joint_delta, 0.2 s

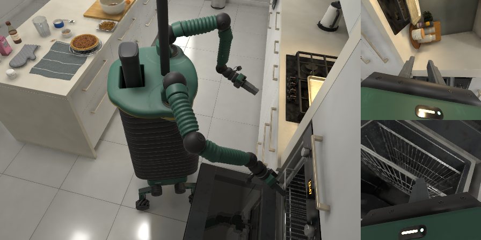R joints 86 97 58 87 16 -32 39, 548 -625 1047, 66 -43 -62, -5 80 -60, 0. L joints 1 72 5 109 141 72 -117, 588 10 1117, 73 -63 -27, -6 -45 89, 36. Torso joints 936. Base. Camera -23 -1105 2273, 8 63 -77, 99 -12 1

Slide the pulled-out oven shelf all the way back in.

R427501498398545539491500 L500500500499500499501500 B500500500
